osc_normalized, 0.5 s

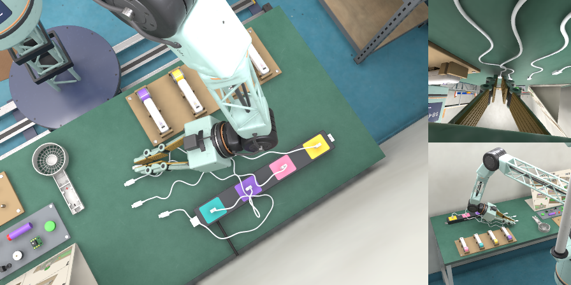R 657 159 26, -29 -82 -49, 91 -39 11, 12. Base. Camera 870 241 1024, -17 11 -98, 52 86 1

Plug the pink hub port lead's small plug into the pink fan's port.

[0.001, -0.008, 0.084, 0.034, -0.019, -0.029, 1.00, 0.000, 0.000, 0.000]
